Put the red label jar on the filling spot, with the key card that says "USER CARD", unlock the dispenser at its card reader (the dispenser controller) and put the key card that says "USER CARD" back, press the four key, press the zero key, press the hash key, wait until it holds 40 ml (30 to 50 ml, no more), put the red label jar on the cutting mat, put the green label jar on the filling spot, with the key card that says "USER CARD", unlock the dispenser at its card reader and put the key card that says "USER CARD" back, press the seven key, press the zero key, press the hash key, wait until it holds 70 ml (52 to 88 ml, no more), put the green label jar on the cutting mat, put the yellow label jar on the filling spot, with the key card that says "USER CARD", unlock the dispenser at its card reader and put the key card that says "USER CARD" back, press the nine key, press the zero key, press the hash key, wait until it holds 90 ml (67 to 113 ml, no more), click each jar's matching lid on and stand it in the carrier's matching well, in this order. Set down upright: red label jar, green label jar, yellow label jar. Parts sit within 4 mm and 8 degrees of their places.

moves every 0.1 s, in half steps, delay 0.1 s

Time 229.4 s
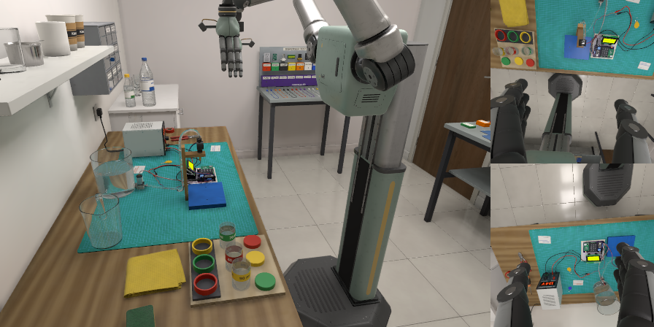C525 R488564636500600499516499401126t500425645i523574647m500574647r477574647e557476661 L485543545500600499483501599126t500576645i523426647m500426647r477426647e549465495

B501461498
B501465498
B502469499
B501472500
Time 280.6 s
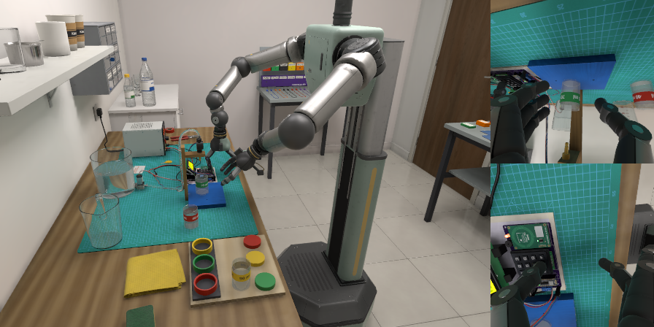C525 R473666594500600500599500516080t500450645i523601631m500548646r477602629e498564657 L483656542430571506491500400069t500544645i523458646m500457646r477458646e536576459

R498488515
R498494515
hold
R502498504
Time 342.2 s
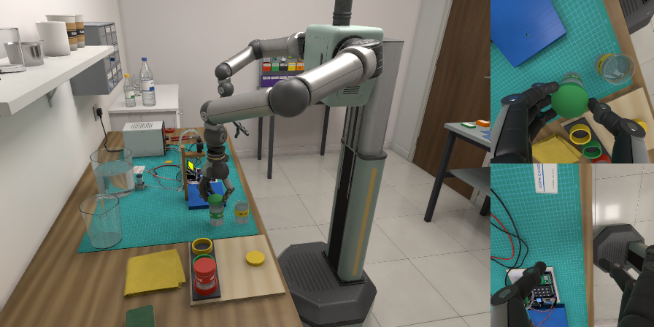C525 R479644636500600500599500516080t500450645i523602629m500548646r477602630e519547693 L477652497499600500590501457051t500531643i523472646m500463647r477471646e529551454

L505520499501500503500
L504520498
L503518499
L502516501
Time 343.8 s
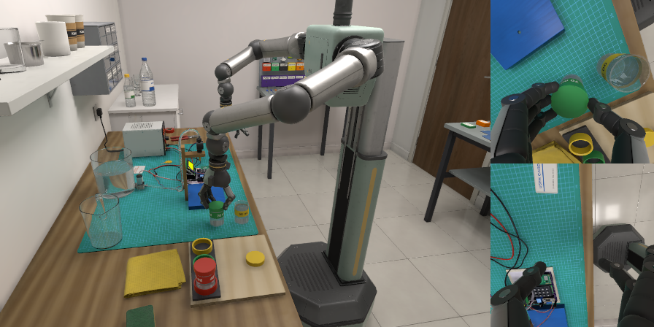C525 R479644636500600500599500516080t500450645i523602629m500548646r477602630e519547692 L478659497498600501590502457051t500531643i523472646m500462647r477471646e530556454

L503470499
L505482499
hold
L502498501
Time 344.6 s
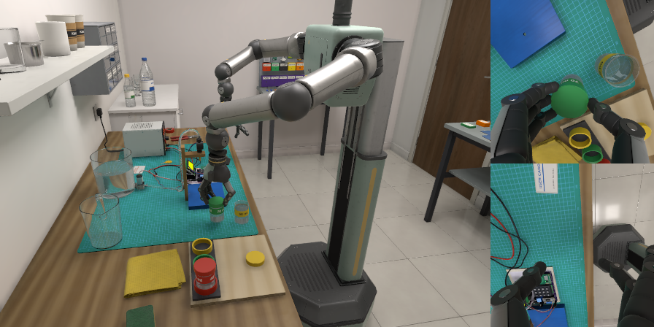C525 R479644636500600500599500516080t500450645i523602629m500548646r477602630e519547692 L478654497498600501590502457051t500531643i523472646m500462647r477471646e531554453

L501480491
L500478472500496500500
L498480451500494500500e513482482
L494482427500492500500e518480476
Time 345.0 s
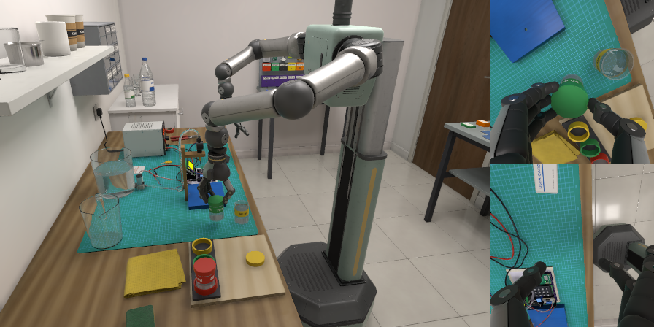C525 R479644636500600500599500516080t500450645i523602629m500548646r477602630e519547693 L478651493498600501591502459051t500531643i523472646m500462647r477471646e532552451

L492482410500490500500e526482471
L493482401500488500500e528486472
L493484401500486500500e525490477
L492488398499486502500e517490482
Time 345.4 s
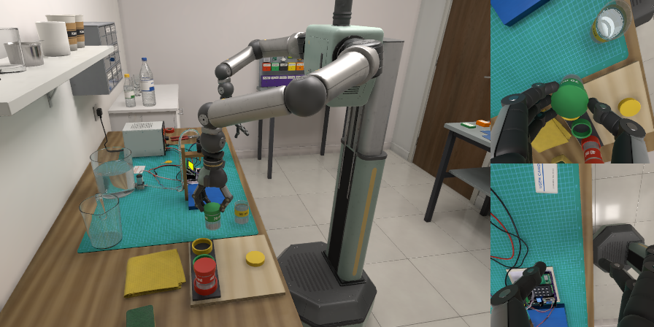C525 R479644636500600500599500516080t500450645i523602629m500548646r477602630e519547693 L476647474498600501594502466051t500531643i523472646m500462647r477471646e538548445

L492492398499488502500
L492496398500488500500
L492500403500488500500
L493500413499488502500
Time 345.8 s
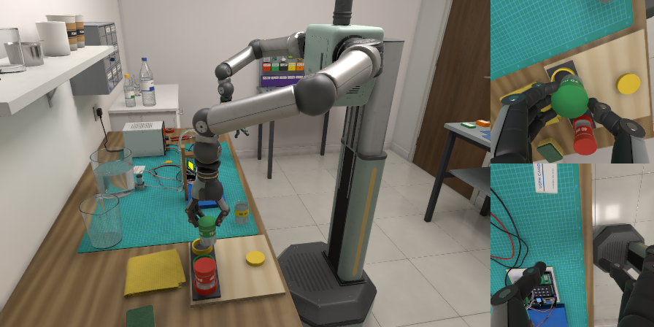C525 R479644636500600500599500516080t500450645i523602629m500548646r477602630e519547692 L474647449498600501597502476051t500531643i523472646m500462647r477471646e542546441

L495498428499490502500
L497498450
L499498469498496499500
L501498487
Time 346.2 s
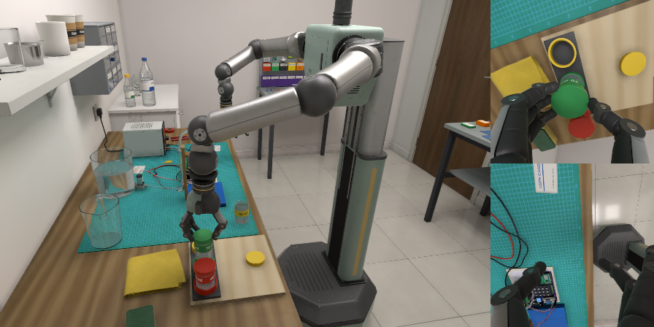C525 R479644636500600500599500516080t500450645i523602629m500548646r477602630e519547692 L473647437498600501598502482051t500531643i523472646m500462647r477471646e542547441

hold
hold
hold
hold
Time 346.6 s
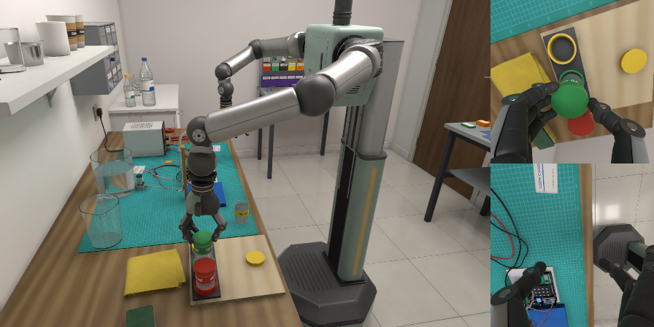C525 R479644636500600500599500516080t500450645i523602629m500548646r477602630e519547692 L473647437498600500598502482051t500531643i523472646m500462647r477471646e542547441

hold
L502496504
hold
hold
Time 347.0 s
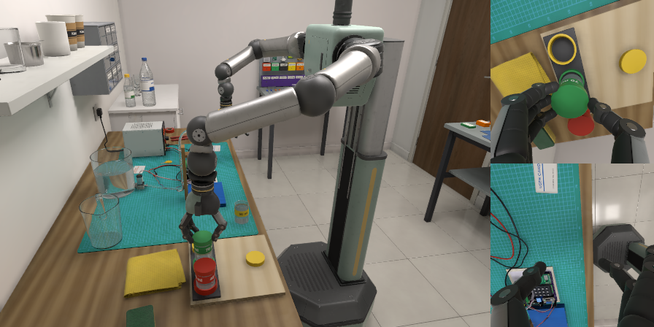C525 R479644636500600500599500516080t500450645i523602629m500548646r477602630e519547692 L472647437498600500598502482051t500531643i523472646m500462647r477471646e542547441

L502498501
hold
L503502499502500501500
L504508498502500504500
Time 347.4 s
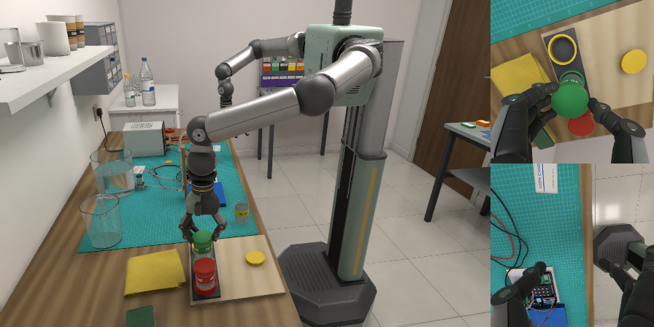C525 R479644636500600500599500516080t500450645i523602629m500548646r477602630e519547692 L472647437498600500598502482051t500531643i523472646m500462647r477471646e542547441

L504514498502500504500
L504518498
L503520499
L502520501
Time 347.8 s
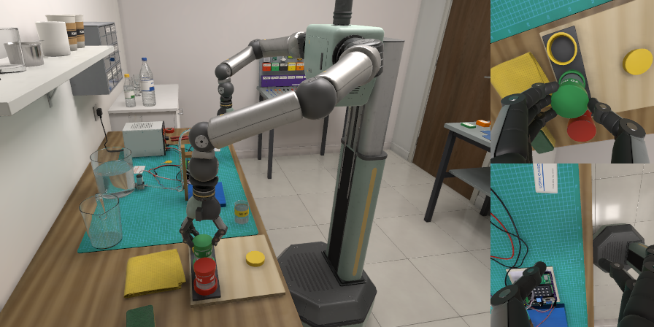C525 R479644636500600500599500516080t500450645i523602629m500548646r477602630e519547692 L473651436496600502598504482051t500531643i523472646m500462647r477471646e542549441

L502518501
L502516501
L502512501t500476492i500511497m500517497r500512497
Lt500500501i500501500m500500501r500500501
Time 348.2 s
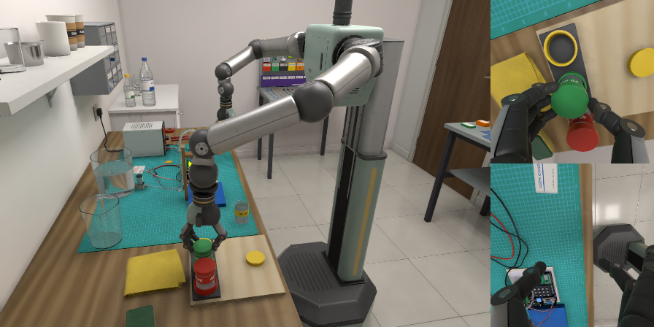C525 R479644636500600500599500516080t500450645i523602629m500548646r477602630e519547692 L472655436496600502598504482051t500531643i523472646m500462647r477471646e542551442

Lt500501500i500499500m500499500r500499500
hold
Lt500500499i500499500m500499500r500499500
Lm500499500r500499500
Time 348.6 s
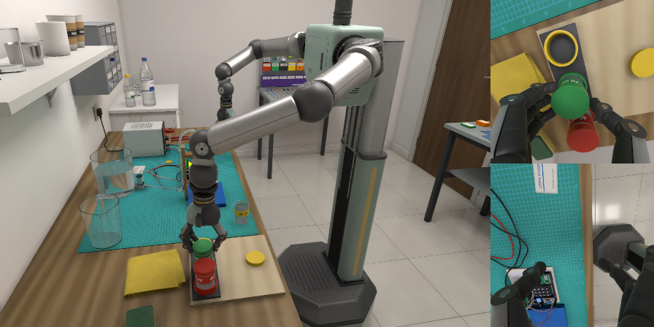C525 R479644636500600500599500516080t500450645i523602629m500548646r477602630e519547692 L472655436496600502598504482056t500534644i523470646m500461647r477469646e541551443

Lt500504500i500495500m500495500r500495500
Lt500506501i500491500m500496500r500492500
L504498500t500507501i500490500r500494500
Lt500504501i500495500m500500499
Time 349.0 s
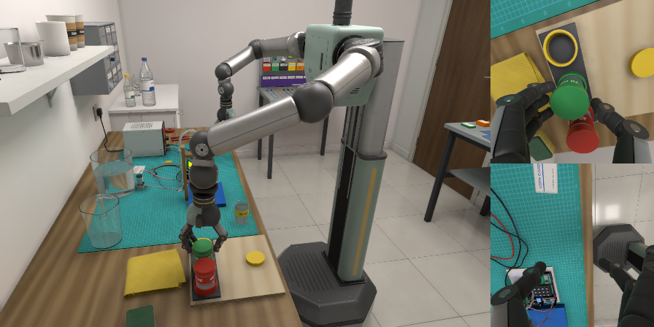C525 R479644636500600500599500516080t500450645i523602629m500548646r477602630e519547692 L472655436496600502598504482063t500538644i523464646m500457647r477463646e541551443

Li500499501m500502500
Lm500503500
Lm500503500r500500501
Lm500503500
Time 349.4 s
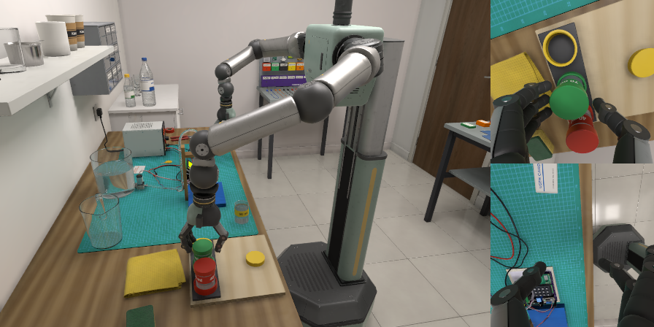C525 R479644636500600500599500516080t500450645i523602629m500548646r477602630e519547692 L473655436496600502598504482064t500541645i523461647m500459647r477462646e542551442

hold
L503492499t500504500i500496500m500498500r500496500
L503484499m500497500
L503468502
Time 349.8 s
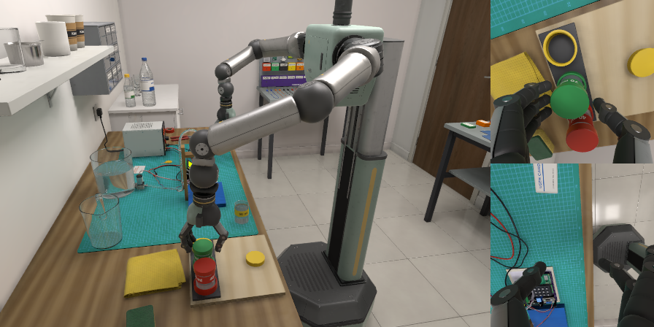C525 R479644636500600500599500516080t500450645i523602629m500548646r477602630e519547692 L473654436496600502598504482065t500542645i523460647m500459647r477460647e542551442

L505450503e503470490
L519448504500502500500t500502500i500498500m500499500r500498500
L537460508500504500500m500499500
L559478513498508499500
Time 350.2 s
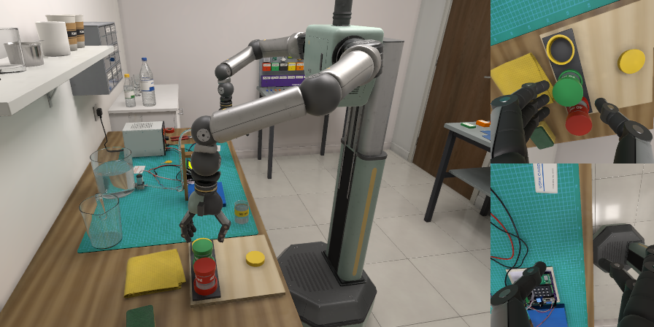C525 R479644636500600500599500516080t500450645i523602629m500548646r477602630e519547693 L475645437496600502598504481070t500544645i523457647m500457647r477457647e545546439

L581490517499512497500
L593500519499514497500
L596506521499514497500
L589522522499512497500
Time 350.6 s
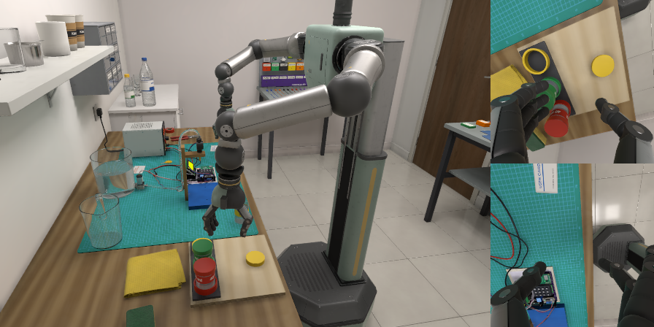C525 R479644636500600500599500516080t500450645i523602629m500548646r477602630e519547693 L495644441498600501596502471071t500545645i523457647m500457647r477456647e563543429

L577546519499510497500
L558562515499506497500
L541566510499504497500
L527556506e495516504
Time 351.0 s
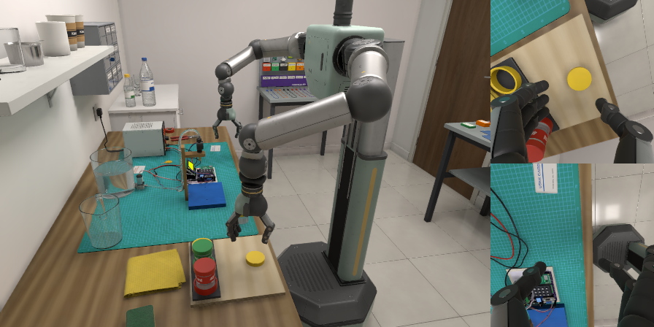C525 R479644636500600500599500516080t500450645i523602629m500548646r477602630e519547692 L508656445500600500594500466071t500545645i523456647m500457647r477456647e569547428

L516538505500502500500e494508503
L510518503
L506506501
hold
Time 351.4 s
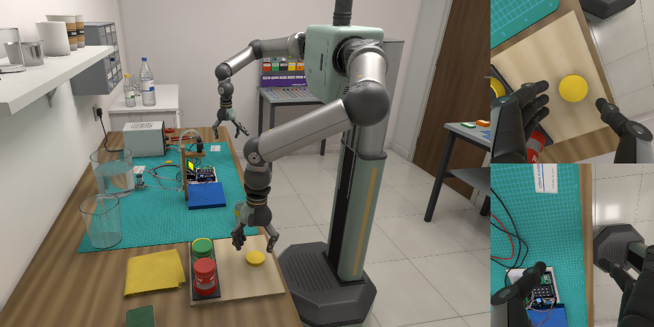C525 R479644636500600500599500516080t500450645i523602629m500548646r477602630e519547692 L510662445500600500594500465071t500545645i523456647m500457647r477456647e569548428

hold
hold
L502508501
L502520501
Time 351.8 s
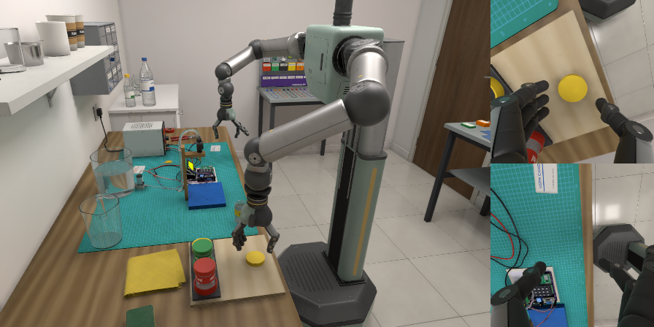C525 R479644636500600500599500516080t500450645i523602629m500548646r477602630e519547692 L510663445500600500594500465071t500545645i523456647m500457647r477456647e569549428

L501534503
L501540503t500498500i500502500m500502500r500502500
L503536502t500494500i500505500m500505500r500505500
L502524501t500491500i500508500m500508500r500509500
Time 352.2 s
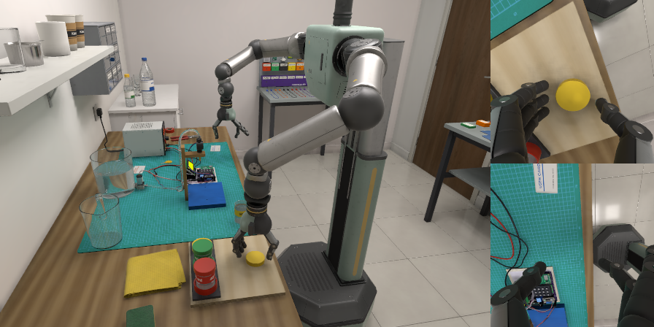C525 R479644636500600500599500516080t500450645i523602629m500548646r477602630e519547692 L510671445500600500594500465068t500544645i523458647m500458647r477458647e566552430

L502510501t500489500i500511500m500511500r500511500
L501502503t500488500i500512500m500512500r500512500
Lt500496500i500502500m500502500r500502500
Lt500480495i500508498m500511498r500508498
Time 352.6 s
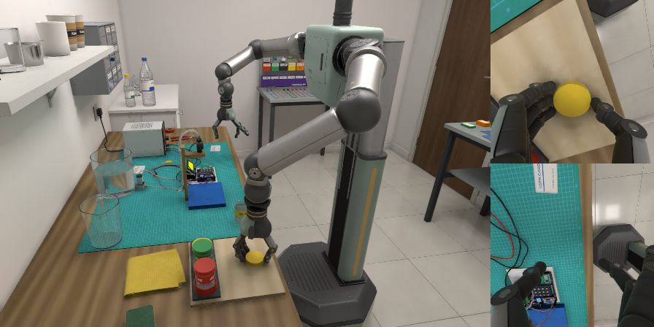C525 R479644636500600500599500516080t500450645i523602629m500548646r477602630e519547692 L510672445500600500594500465054t500536645i523469647m500464647r477469647e566553430

Lt500464486i500516495m500522494r500516495
Lt500456479i500522493m500529492r500522493
Lt500459480i500519494m500531491
L502488501t500457478i500523493m500535489r500524493
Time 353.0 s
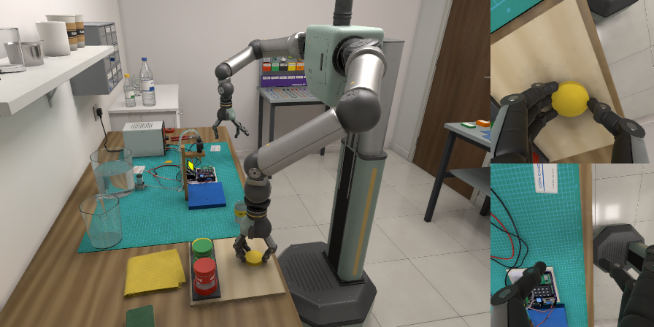C525 R479644636500600500599500516080t500450645i523602629m500548646r477602630e519547692 L510672445500600500594500465050t500531644i523471646m500463647r477472645e566553430

L500480507t500458479m500536489
L498474524i500520494m500530492
L493460544500502500500t500466484i500518495m500524494r500518495
L491452567500504500500t500472487i500515495m500521495r500515495
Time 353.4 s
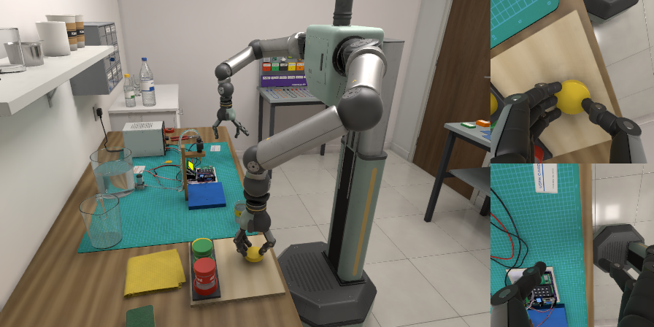C525 R479644636500600500599500516080t500450645i523602629m500548646r477602630e519547692 L509667449500600500594500465029t500520641i523478645m500472645r477478645e566552429

L488446581500504500500t500520509i500489504m500492504r500489504e473484507
L486446584500504500500m500486505
L489458570500504500500
L498480536
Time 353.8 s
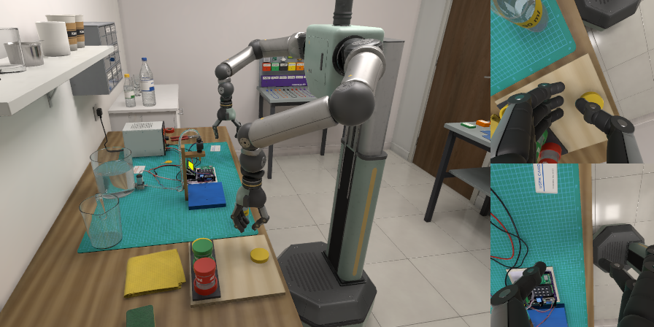C525 R479644636500600500599500516080t500450645i523602629m500548646r477602630e519547692 L506656467500600500592500462028t500522643i523476646m500476646r477476646e560549431

hold
hold
L506502490r500499500
L510506478t500504500i500496500m500496500r500496500
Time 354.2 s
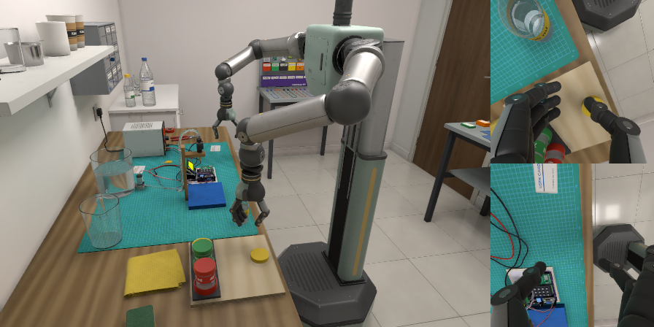C525 R479644636500600500599500516080t500450645i523602629m500548646r477602630e519547692 L506656467500600500592500462035t500527645i523474647m500475646r477475647e560549431

L519512460500498500500t500507500i500492500m500492500r500492500
L524518442500496500500t500510500i500490500m500489500r500490500
L526520434500496500500t500512500i500489500m500488500r500489500
L528520435500496500500t500513500i500488500m500488500r500488500
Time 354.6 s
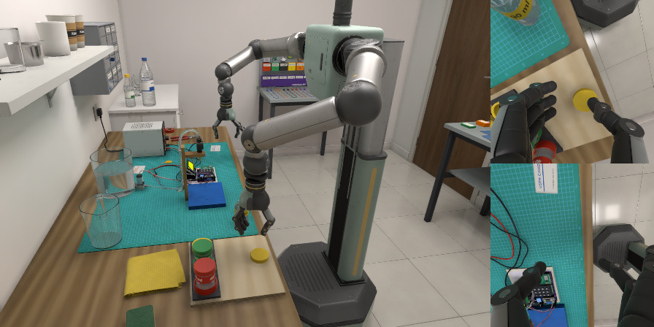C525 R479644636500600500599500516080t500450645i523602629m500548646r477602630e519547692 L510659458500600500593500464050t500534645i523467647m500466646r477467647e565549429

L521514452
L514508471499498502500
L507504488
hold
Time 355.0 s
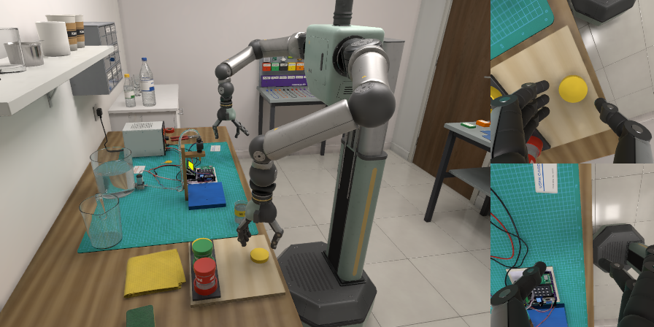C525 R479644636500600500599500516080t500450645i523602629m500548646r477602630e519547692 L514662449500600500594500465070t500545645i523457647m500457646r477457647e572549427

hold
hold
L501508503
L501520503
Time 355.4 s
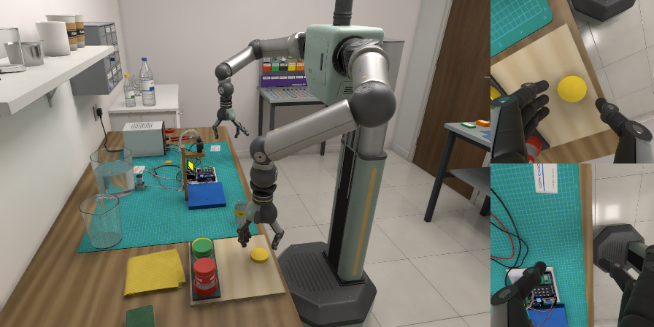C525 R479644636500600500599500516080t500450645i523602629m500548646r477602630e519547692 L514662449500600500594500465071t500545645i523457647m500457646r477457647e572549427

L501534503
L499540502t500498500i500502500m500502500r500502500
L501536503t500494500i500505500m500505500r500505500
L502526501t500491500i500509500m500509500r500508500
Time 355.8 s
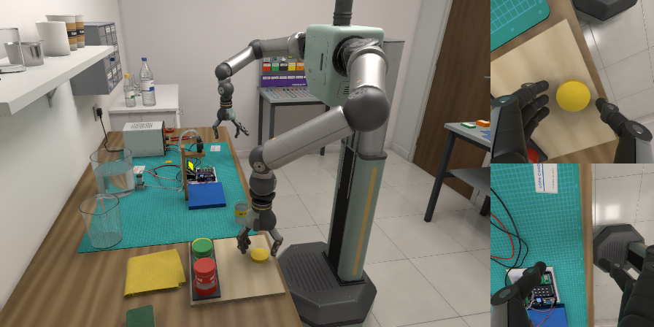C525 R479644636500600500599500516080t500450645i523602629m500548646r477602630e519547692 L514670449500600500594500465069t500544645i523457647m500457646r477457647e569552428

L502512501t500489500i500511500m500511500r500511500
Lt500488500i500512500m500512500r500512500
Lt500496500i500502500m500502500r500502500
Lt500480495i500508498m500511498r500508498
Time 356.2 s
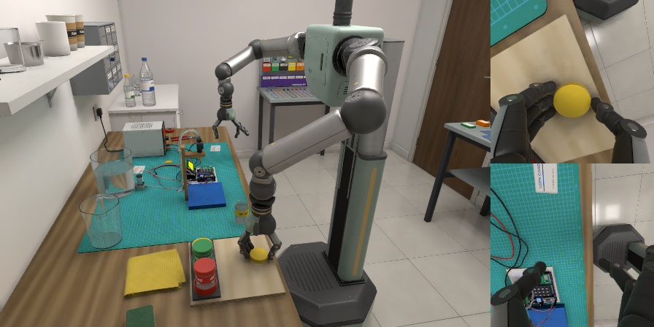C525 R479644636500600500599500516080t500450645i523602629m500548646r477602630e519547692 L514672449500600500594500465054t500536645i523469647m500464647r477469647e568553429

Lt500464485i500516495m500522494r500516495
Lt500456478i500521493m500529492r500522493
Lt500459480i500518495m500531492
L501488503t500457479i500522494m500536490r500525493
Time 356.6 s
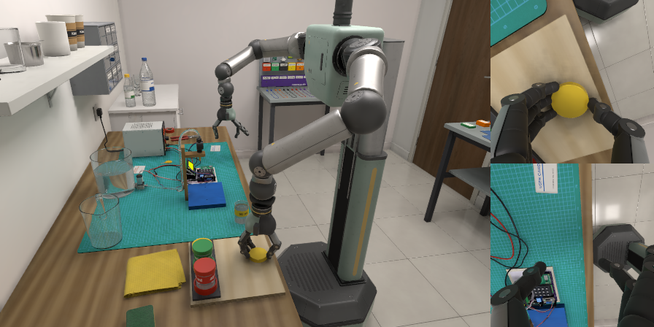C525 R479644636500600500599500516080t500450645i523602629m500548646r477602630e519547692 L514672449500600500594500465051t500531644i523472645m500463647r477470646e568553429

L499474509m500536489r500525492e494486499
L494460531
L488452557501502498500t500460480i500521493m500531491r500526492
L483444578501504498500
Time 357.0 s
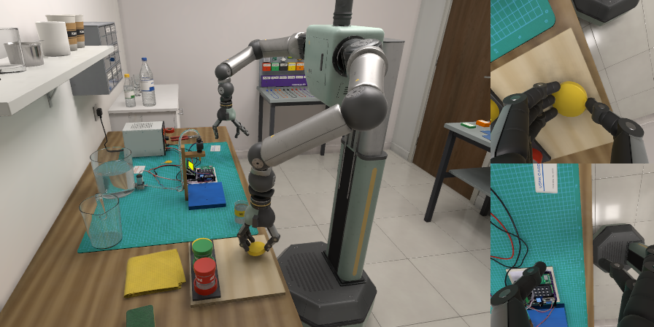C525 R479644636500600500599500516080t500450645i523602629m500548646r477602630e519547692 L513666454500600500594500465044t500528643i523473646m500466647r477470646e568551429

L478440586500504500500t500462482r500526492
L478446594500504500500
L477452600500506500500t500464483i500521493m500531490r500525491
L477468604501506498500e425500538
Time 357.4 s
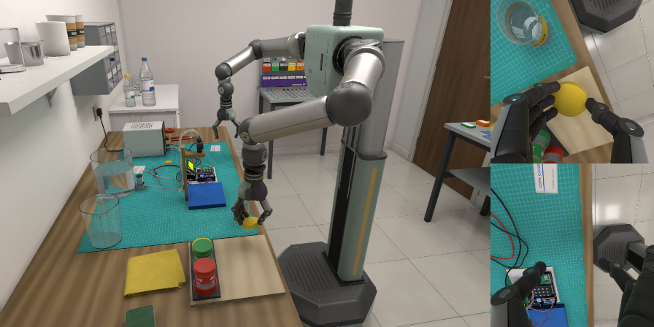C525 R479644636500600500599500516080t500450645i523602629m500548646r477602630e519547692 L507655473500600500593500462044t500528643i523473646m500466647r477470647e560550431

L474482605501504498500t500465484i500520493m500530491r500524492e420506546
L476492597500504500500e425508549
L480496586500504500500t500465485
L487498559t500466485
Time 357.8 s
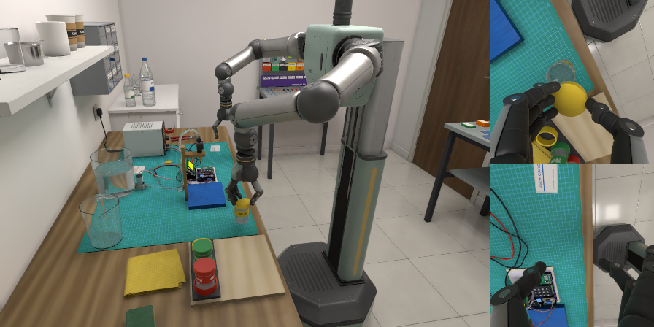C525 R479644636500600500599500516080t500450645i523602629m500548646r477602630e519547692 L501651496500600500591500458044t500528643i523473646m500466647r477470647e541551442

L492500537502502501500m500529491
L500500516
hold
hold
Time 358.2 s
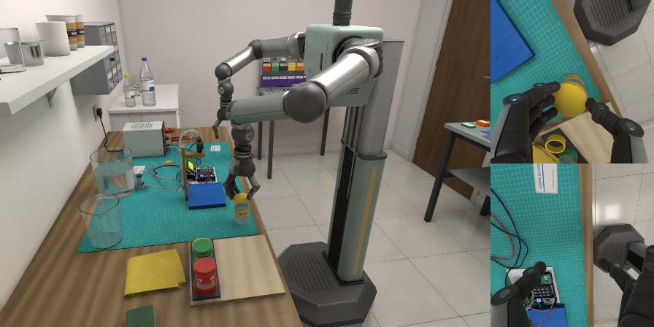C525 R479644636500600500599500516080t500450645i523602629m500548646r477602630e519547692 L500651501500600500591500458044t500528643i523473646m500466647r477470647e538552445

hold
hold
hold
L501498498
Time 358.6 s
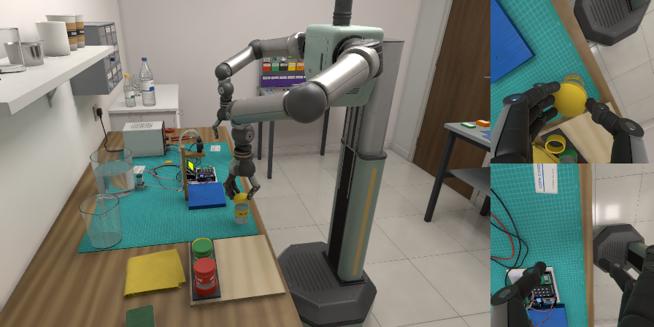C525 R479644636500600500599500516080t500450645i523602629m500548646r477602630e519547692 L500651501500600501591500458044t500528643i523473646m500466647r477470647e538552445

L502498497
hold
hold
hold
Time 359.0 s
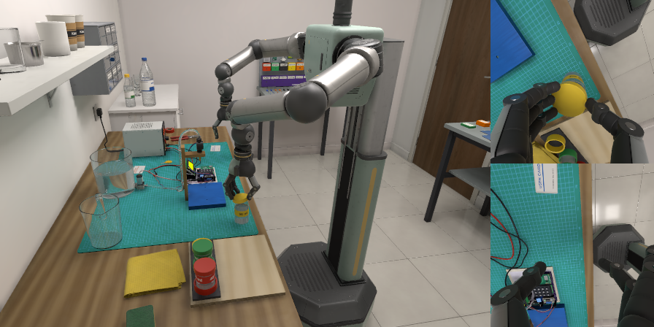C525 R479644636500600500599500516080t500450645i523602629m500548646r477602630e519547692 L500651501500600501591500458044t500528643i523473646m500466647r477470647e539552445

L504508498
L507518495t500467486
L508522493
L507522495
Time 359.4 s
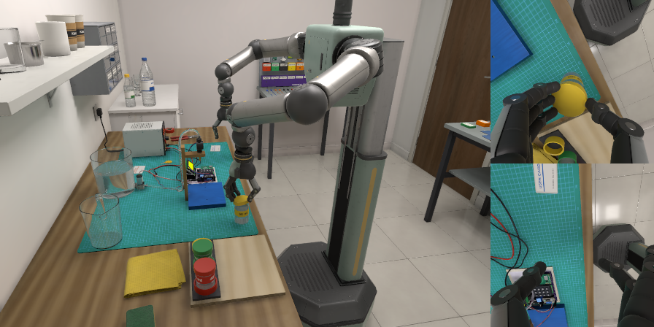C525 R479644636500600500599500516080t500450645i523602629m500548646r477602630e519547692 L500654500500600500591500458044t500528643i523473646m500466647r477470647e539553445

L504520498
L503518499
L503520499
L504526498
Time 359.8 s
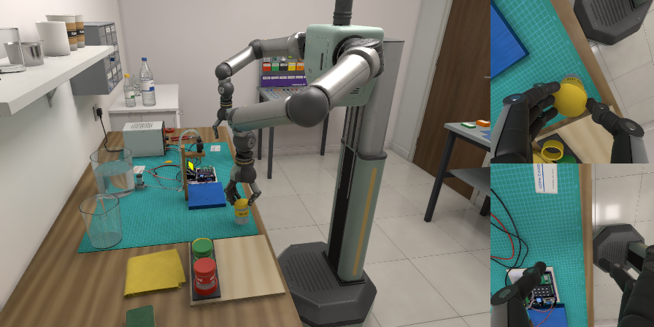C525 R479644636500600500599500516080t500450645i523602629m500548646r477602630e519547692 L500657500499600501591502458044t500529643i523474646m500466647r477471646e540555445

L504534498t500464483i500518494m500525493r500521493
L504542498t500462482m500526493
L505546496t500460480i500519494m500527493r500522493
L506552497t500459480m500527493
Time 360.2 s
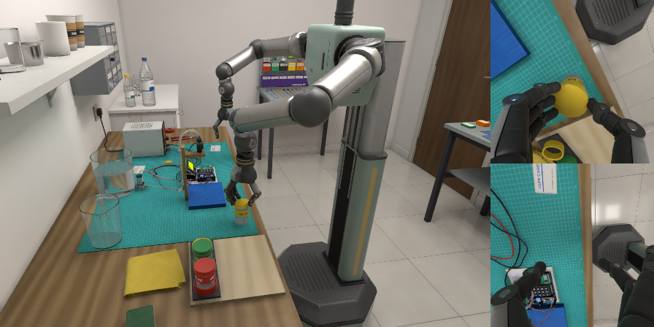C525 R480644636500600500599500516080t500450645i523602629m500548646r477602630e518547692 L500657500497600501590503458045t500529642i523474645m500467646r477471646e540556445

Lt500459480i500520494
Lr500523493
L505544496
L505534496
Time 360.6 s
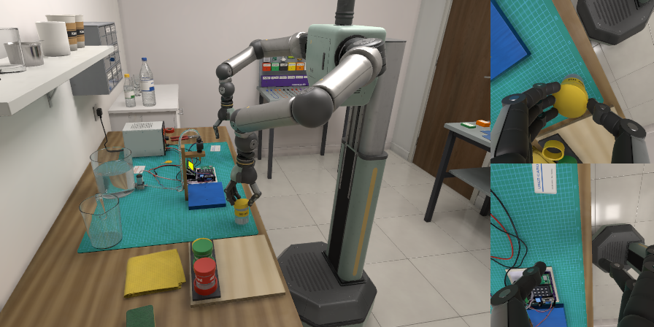C525 R480644636500600500599500516080t500450645i523602629m500548646r477602630e518547692 L500657500496600502590504458044t500529642i523474645m500467646r477471646e541556444

L505518496
L505502499
L505492499
L505486499
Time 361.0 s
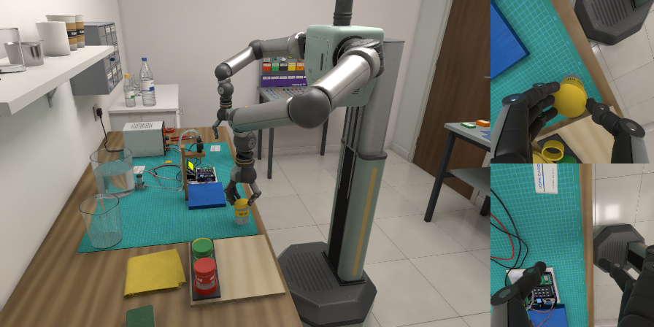C525 R479644636500600500599500516080t500450645i523602629m500548646r477602630e518547692 L500657500499600501590502457044t500527642i523473646m500465647r477470647e540556444

L504488500t500462481i500523492m500530491r500526491
hold
Lt500464482
L501498498
